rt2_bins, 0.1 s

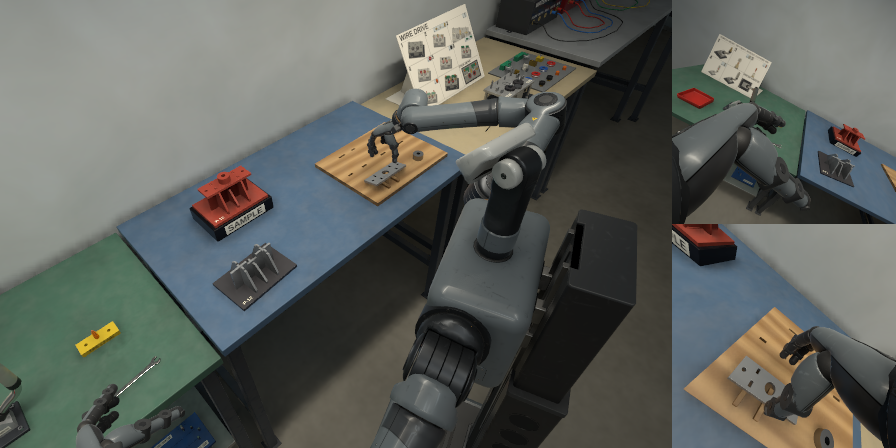R 461 -526 97, -9 7 -99, 96 -26 -11, 68, tips 17 4 124, 27 89 125, 6 89 125, -13 40 66. L 458 483 307, 12 -85 -50, -98 -19 9, 96, tips 17 13 122, 29 -106 123, 6 -107 125, -18 -107 121. Base. Camera 49 585 954, 34 -62 -70, -90 -44 -4

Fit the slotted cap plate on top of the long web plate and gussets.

0 127 126 117 129 129 126 74 128 128 128 128 128 128 128 128 128 128 128 128 128 128 128 128 128 128 0 128 128 128 128 128 128 128 128 128 128 128 128 128 128 128
